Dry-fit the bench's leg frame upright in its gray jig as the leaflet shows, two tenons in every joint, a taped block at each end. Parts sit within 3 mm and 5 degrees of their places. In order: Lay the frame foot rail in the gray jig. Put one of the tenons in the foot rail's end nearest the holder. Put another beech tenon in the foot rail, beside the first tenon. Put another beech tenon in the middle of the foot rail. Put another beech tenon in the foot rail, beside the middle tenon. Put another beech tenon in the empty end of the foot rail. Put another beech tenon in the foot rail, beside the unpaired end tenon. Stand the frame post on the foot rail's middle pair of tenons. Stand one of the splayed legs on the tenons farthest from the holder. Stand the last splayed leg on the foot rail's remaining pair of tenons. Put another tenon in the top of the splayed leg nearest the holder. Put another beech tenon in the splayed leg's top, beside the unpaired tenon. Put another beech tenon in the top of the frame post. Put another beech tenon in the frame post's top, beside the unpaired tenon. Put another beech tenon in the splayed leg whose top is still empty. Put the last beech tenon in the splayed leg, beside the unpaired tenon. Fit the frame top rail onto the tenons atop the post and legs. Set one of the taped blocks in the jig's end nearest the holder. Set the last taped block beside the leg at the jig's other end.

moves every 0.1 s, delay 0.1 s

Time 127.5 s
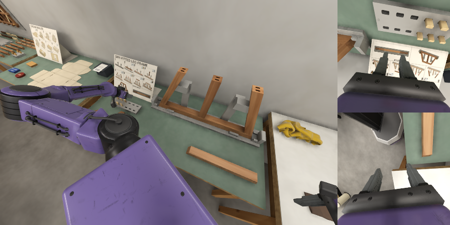C554 R604617237477597488538520590068e607554161 L425653403528579555411500546033e396561305 E552554

hold
hold
hold
L489502502498500500500
L476504505495500501500
L455507508491499503500
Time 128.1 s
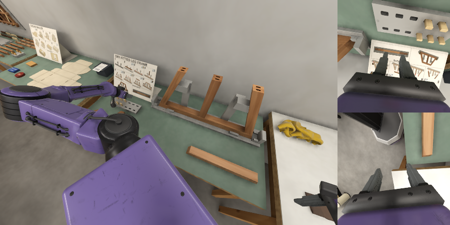C554 R604617237477597488538520590068e607555161 L423654403528579554411500545033e396562305 E552554

L440510511488498505500
L427513512486498507500
L423516511485497508500
L425521509486497508500
L434524507487496508500
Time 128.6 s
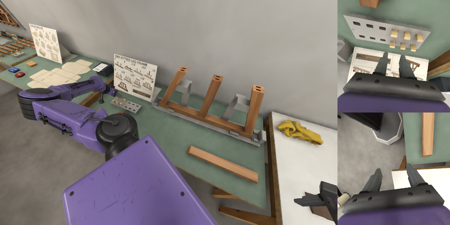C554 R604617237477597488538520590068e607555161 L399658407521589541410501543033e397569310 E552554

L452527505491497506500
L470526503
L485519502498499503500
hold
hold
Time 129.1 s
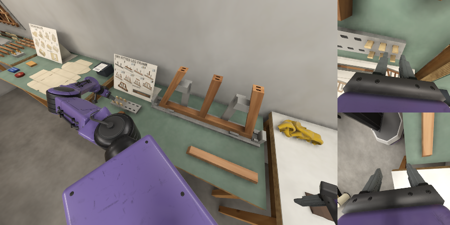C554 R604617237477597488538520590068e607555160 L384668408515593532409501541033e403577321 E552554

hold
hold
hold
hold
L500507500499500500500
L500514500
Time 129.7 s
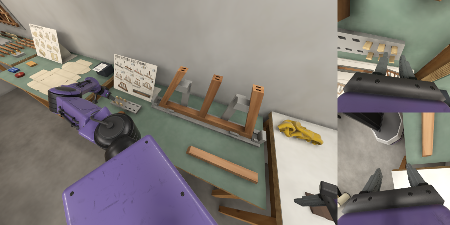C554 R604617237477597488538520590068e607555161 L383668408514594532409500540033e403578322 E552554

L500520500
L500521500
L500515501
L500509500500500500467
L500503500
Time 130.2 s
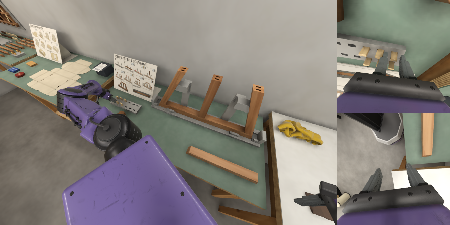C554 R604617237477597488538520590068e607555160 L383675408514594531409500541030e406582324 E552554

hold
hold
L500499500
L500488500
R500500500 L501474500500501499500
L508454499498508497500
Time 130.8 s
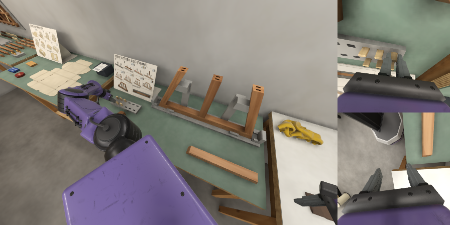C554 R604617237477597488538520590068e607555161 L383675408514594531409500540018e406582324 E552554

L517439497495516493500
L532428496491528488500
L544424495487538483500
L556425495485544481500
L563427494485545480500
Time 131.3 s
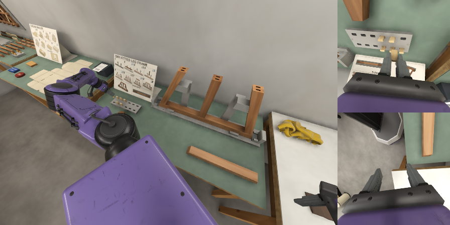C554 R604617237477597488538520590068e607555161 L391653408529594520421512559018e404574324 E552554

L568431494486542482500
L571434493488537484500
L574439493490530487500
L575442493492524489500
L577446493494517492500
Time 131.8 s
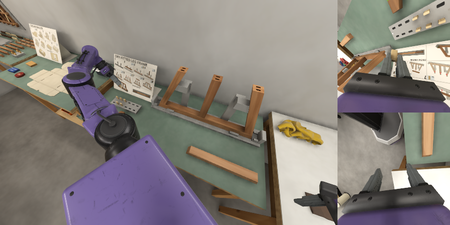C554 R604617237477597488538520590068e607555161 L416626406550585482466538586018e415572336 E552554

L578448493496511495500
L580451492499504498500
L581452492501498501500
L581454490503493503500
L581455490504488505500
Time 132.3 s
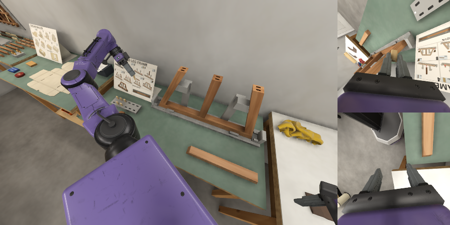C554 R604617237477597488538520590068e607555161 L446607404551581471480544588018e414571336 E552554

L582457489506483506500
L582458488507479508500
L582460487508476509500
L581460486510473511500
L580462485511470512500
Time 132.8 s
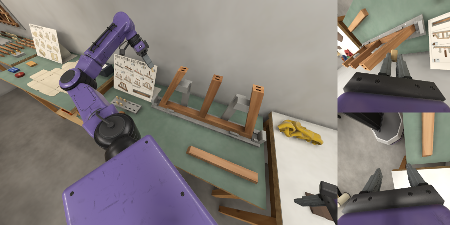C554 R604617237477597488538520590068e607555161 L477591400547587488457534584018e415570336 E552554

L578463483512468513500
L574466482512467513500
L568470482512467513500
L558479484511470512500
L547489486509475510500
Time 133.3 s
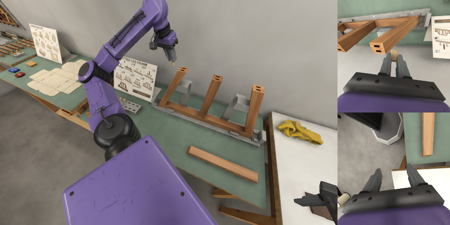C554 R604617237477597488538520590068e607555161 L507577394529594517422512562018e429568347 E552554

L531502490507483506500
L517512494504490503500
L506513497
L501509499
hold
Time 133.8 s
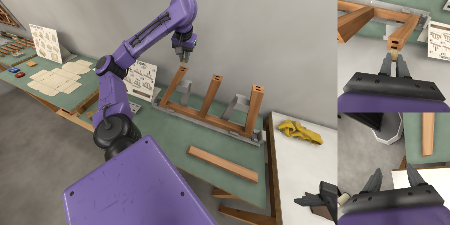C554 R604617237477597488538520590068e607555161 L519577390514594531410500543018e441566353 E552554

hold
hold
L500500500
hold
hold
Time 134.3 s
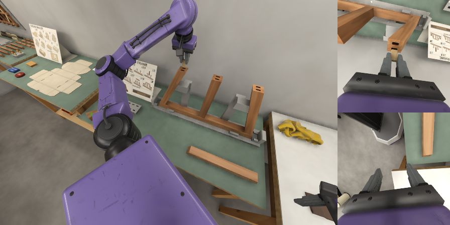C554 R604617237477597488538520590068e607555161 L519578390514594531409500542018e441566352 E552554

L500501500
L502503501
L502505501501500500500
L502506501
L501507500
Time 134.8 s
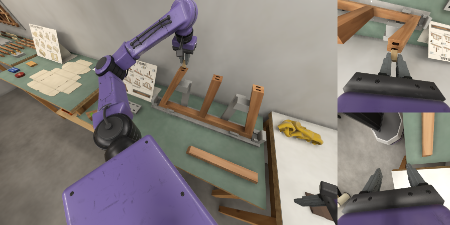C554 R604617237477597488538520590068e607555161 L520579391514594531409500542018e441567352 E552554

L500507500
L500508500
L500508500
L500508500
L500508500
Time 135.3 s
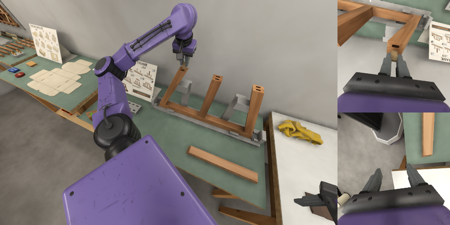C554 R604617237477597488538520590068e607555161 L520582391514594532409500542018e440567352 E552554

L500508500
L500508500
L500508500
L500507500
hold
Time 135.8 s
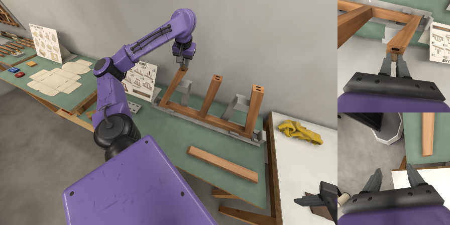C554 R604617237477597488538520590068e607555161 L520585391514594531409500542018e439568352 E552554

hold
hold
L500502500
hold
hold
L500500500500500500500
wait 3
L500500501500500500515
hold
hold
L500500500
hold
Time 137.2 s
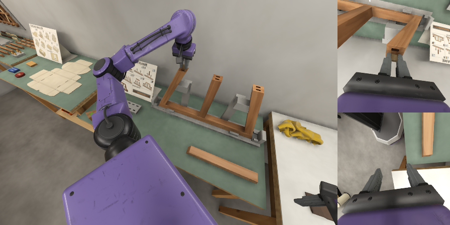C554 R604617237477597488538520590068e607555161 L520585391515594532409500542018e438568352 E552554

hold
hold
hold
L500496500
L500485499
L496476499
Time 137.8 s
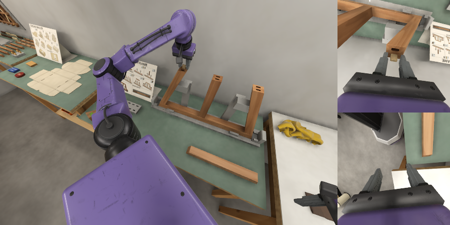C554 R604617237477597488538520590068e607555161 L520585391515594532409500542033e438568352 E552554

L485474500499500500500
L469481502
L448497505
L431513508500500499500
L421526511
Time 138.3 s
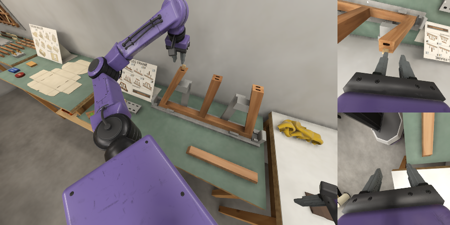C554 R603617237477597488538520590068e607555161 L510578391515594531409500542033e434567350 E552554

L417534513
L418539514501500500500
L419542516501500500500
L420543517e457513448
L421545518502500499500
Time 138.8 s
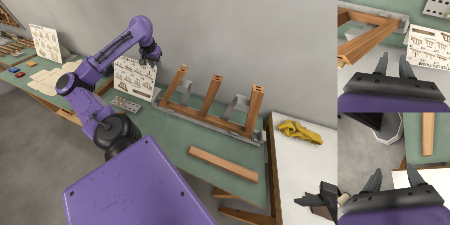C554 R604617237477597488538520590068e607555161 L479592397516593532409501542033e411572332 E552554

L421546519
L422547519503500499500
L423549519
L424550519503500499500
L425551520503499499500
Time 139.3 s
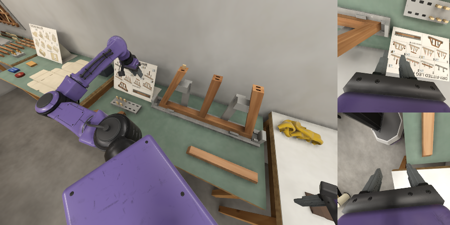C554 R604617237477597488538520590068e607555161 L448610404517592534410501543033e400578315 E552554

L426552520504499499500e497525482
L427554520504499499500e500526487
L428555520504499499500e503526493
L429557519504499499500e506525499
L430558519505499499500e508523505
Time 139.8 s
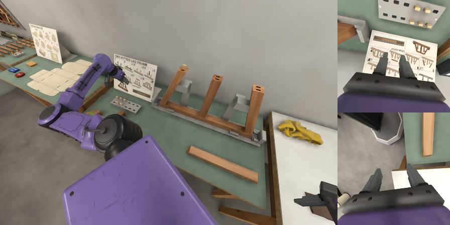C554 R604617237477597488538520590068e607555161 L420631412519590538409501542033e398587308 E552554

L432561518505499499500e512524510
L436563516505499500500e515524516
L443564514505498500500e518524522
L453561511504499500500e521522524
L468553508503499500500
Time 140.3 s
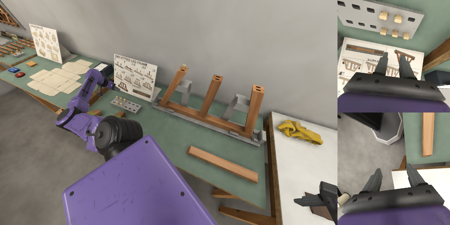C554 R604617237477597488538520590068e607555161 L395655418520588544409501541033e403597312 E552554

L481540505
L492524503
L497510501501499501500
hold
L500500500
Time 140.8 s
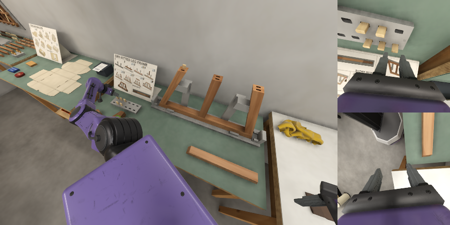C554 R604617237477597488538520590068e607555160 L388668419520587546409500541033e409602319 E552554

hold
hold
hold
L500507500501500499500
L499514500
L499521500
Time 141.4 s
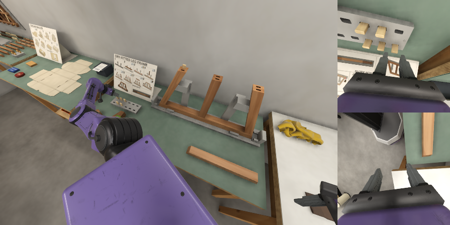C554 R604617237477597488538520590068e607555161 L388669419520586546408500540033e409602319 E552554

L499522500
L500516500
L500509500500500500467
hold
hold
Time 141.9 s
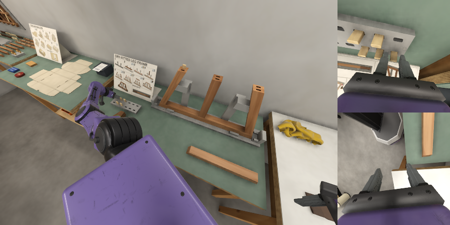C554 R604617237477597488538520590068e607555160 L388675419521586547409500540018e412604321 E552554

hold
L500498500
L500488500
L501475499e489494488
L507458497e481489481
L516447493499501500500e478485474
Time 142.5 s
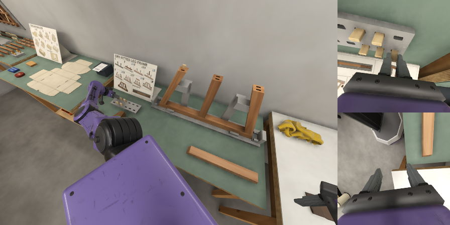C554 R604617237477597488538520590068e607555160 L388673419521586546409500540018e410603320 E552554

L532441487497501500500e475481468
L546440481496502499500e476480467
L558442476495502499500e478479467
L565444472495502499500e482480471
L568447470495502499500
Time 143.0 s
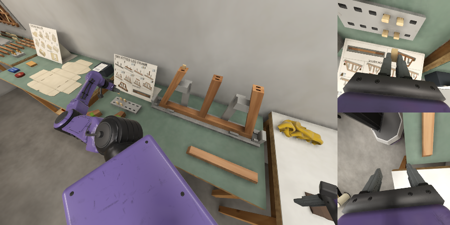C554 R604617237477597488538520590068e607555161 L400652415521587544409501541018e401597308 E552554

L569449470496502499500
L570450470
L571450471e493479493
L572450473498501499500e495480499
L572450474e498481507
